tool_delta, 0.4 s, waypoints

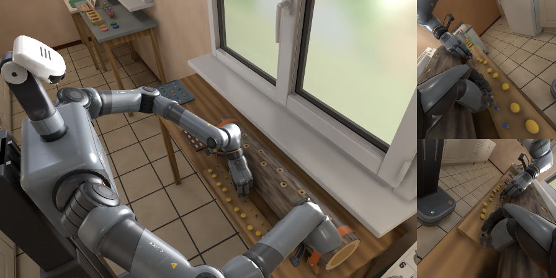R 151 892 459, 0 100 0, -55 0 84, 13, tips 16 32 124, 25 61 125, 6 62 125, -13 40 67. L 30 894 686, 0 100 1, -39 -1 92, 13, tips 17 -32 124, 25 -62 125, 6 -61 125, -13 -40 67. Base. Camera 1802, -6 67 74, 100 10 0

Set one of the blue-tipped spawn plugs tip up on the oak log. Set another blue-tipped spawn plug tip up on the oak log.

R500504513500500500501t500500500i500500500m500500500r500500500 L500497512501500500499t500500500i500500501m500499501r500500500 B500500500
